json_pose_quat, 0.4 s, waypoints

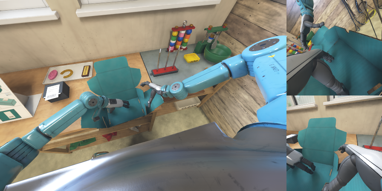R 415 -109 100, -2 68 -73, 100 -1 -4, 96, tips 16 -36 106, 21 129 107, 4 130 109. L 406 62 20, 10 2 -99, -10 100 1, 96, tips 15 12 123, 21 -106 124, 4 -107 125. Base. Head -15 57. Camera 103 -18 608, 52 -14 -84, -27 -96 0
{"right": {"position": [0.415, -0.109, 0.100], "rotation": [0.273, -0.667, -0.648, -0.247], "gripper": 0.096, "thumb": [0.016, -0.036, 0.106], "index": [0.021, 0.129, 0.107], "middle": [0.004, 0.130, 0.109]}, "left": {"position": [0.406, 0.062, 0.020], "rotation": [0.053, -0.048, 0.997, 0.006], "gripper": 0.096, "thumb": [0.015, 0.012, 0.123], "index": [0.021, -0.106, 0.124], "middle": [0.004, -0.107, 0.125]}, "base": [0.000, 0.000, 0.000], "head": [-0.270, 0.998]}

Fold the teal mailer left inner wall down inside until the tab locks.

{"right": {"position": [0.413, -0.090, 0.079], "middle": [0.004, 0.130, 0.108]}, "left": {"position": [0.404, 0.063, 0.004], "rotation": [0.052, -0.051, 0.997, 0.006], "index": [0.021, -0.106, 0.125]}}
